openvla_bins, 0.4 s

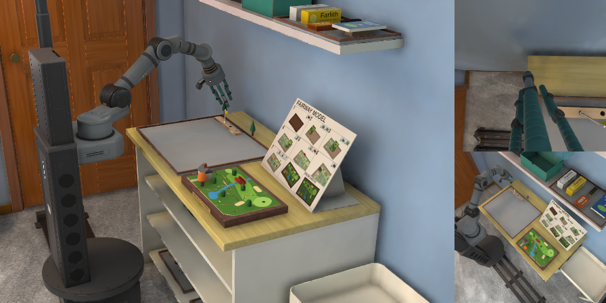R -6 -244 2874, 36 70 62, 89 -6 -45, 43. Base. Camera 975, 0 -92 -39

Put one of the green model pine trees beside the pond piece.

128 146 136 128 128 128 86 128 128 128
